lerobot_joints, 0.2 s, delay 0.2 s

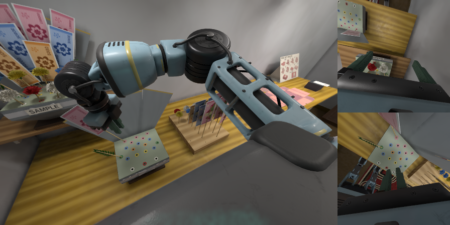R joints 117 4 -102 87 -74 91 26, 418 10 327, 5 -18 -98, 80 -59 15, 14. L joints 137 34 -107 53 -68 115 -162, 501 359 570, 0 1 -100, 1 100 1, 110. Torso joints 518. Base. Head -26 41. Camera 87 -37 650, 68 -33 -66, -43 -90 0
{"right_j1.pos": 117.2, "right_j2.pos": 4.1, "right_j3.pos": -102.0, "right_j4.pos": 86.5, "right_j5.pos": -74.2, "right_j6.pos": 90.8, "right_j7.pos": 25.9, "right_grip.pos": 12, "left_j1.pos": 137.3, "left_j2.pos": 34.5, "left_j3.pos": -107.0, "left_j4.pos": 52.6, "left_j5.pos": -67.9, "left_j6.pos": 115.1, "left_j7.pos": -162.3, "left_grip.pos": 100, "t1.pos": 517.8, "forward.pos": 0.0, "left.pos": 0.0, "turn_left.pos": 0.0, "pan.pos": -25.7, "tilt.pos": 41.3}

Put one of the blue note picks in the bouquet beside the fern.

{"right_j1.pos": 120.6, "right_j2.pos": 10.9, "right_j3.pos": -107.7, "right_j4.pos": 93.1, "right_j5.pos": -73.4, "right_j6.pos": 92.9, "right_j7.pos": 53.7, "right_grip.pos": 12, "left_j1.pos": 137.3, "left_j2.pos": 34.4, "left_j3.pos": -107.0, "left_j4.pos": 52.6, "left_j5.pos": -67.9, "left_j6.pos": 115.1, "left_j7.pos": -162.4, "left_grip.pos": 100, "t1.pos": 517.8, "forward.pos": 0.1, "left.pos": 0.0, "turn_left.pos": 0.0, "pan.pos": -25.7, "tilt.pos": 41.3}
